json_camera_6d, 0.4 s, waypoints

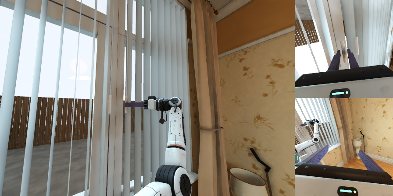R 397 173 -235, 14 24 96, 92 34 -21, 128. L -107 40 569, -95 2 31, -31 -9 -95, 29. Camera 1335, 0 -100 9
{"right": {"position": [0.397, 0.173, -0.235], "rotation": [0.377, -0.910, 0.171, 0.916, 0.340, -0.214], "gripper": 0.128}, "left": {"position": [-0.107, 0.040, 0.569], "rotation": [-0.004, 0.996, -0.091, -0.310, -0.088, -0.947], "gripper": 0.029}}

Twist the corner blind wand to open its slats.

{"right": {"position": [0.397, 0.173, -0.235], "rotation": [0.378, -0.910, 0.170, 0.916, 0.340, -0.214], "gripper": 0.128}, "left": {"position": [-0.059, 0.048, 0.541], "rotation": [-0.005, 0.996, -0.091, -0.437, -0.084, -0.895], "gripper": 0.029}}
